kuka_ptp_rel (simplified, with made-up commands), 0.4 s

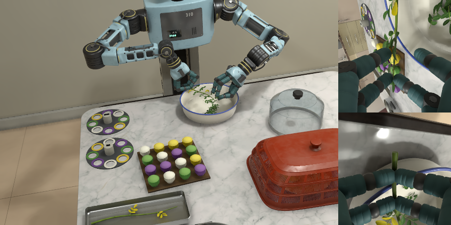R joints 77 45 -86 132 75 -67 -14, 350 -18 816, 10 41 -91, -21 90 38, 0, tips 19 -6 109, 19 6 109, -19 6 109, -19 -6 108. L joints 51 44 -48 98 99 -59 -50, 540 62 889, 21 -81 -54, 2 56 -83, 26, tips 18 31 131, 19 -12 131, -19 -9 131, -19 6 129. Torso joints 568. Base. Camera 1916 -266 1786, -82 7 -57, 15 98 -9

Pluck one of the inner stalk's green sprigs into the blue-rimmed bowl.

R: GRIP(0.5)
L: PTP_REL {A1 -0.81, A2 1.09, A3 0.37, A4 3.80, A5 -4.06, A6 2.45, A7 -11.56}
L: GRIP(25.8)
